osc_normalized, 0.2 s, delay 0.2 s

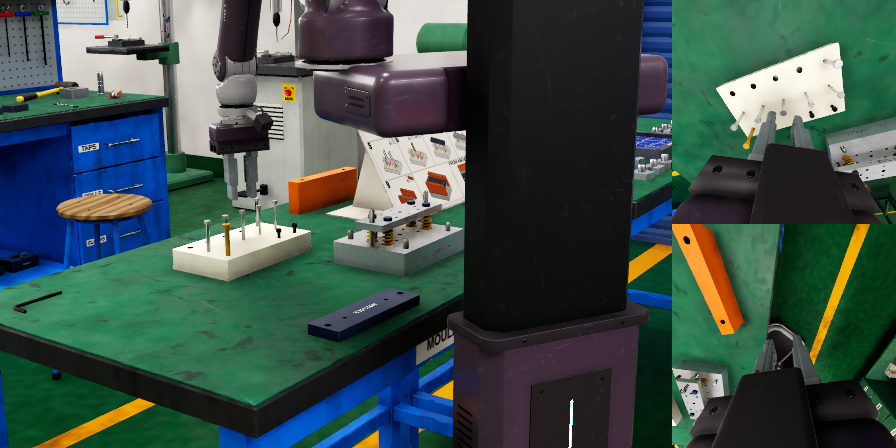R 330 -452 179, 1 0 -100, -63 -78 -1, 26. L 482 205 125, -1 -1 -100, 1 -100 1, 24. Base. Camera -1123 713 487, 89 -38 -25, -40 -92 -2

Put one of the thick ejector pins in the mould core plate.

[-0.001, -0.002, -0.001, 0.000, 0.000, 0.000, 0.45, 0.000, 0.000, -0.023, 0.000, 0.000, 0.000, 0.50, 0.000, 0.000, 0.000]
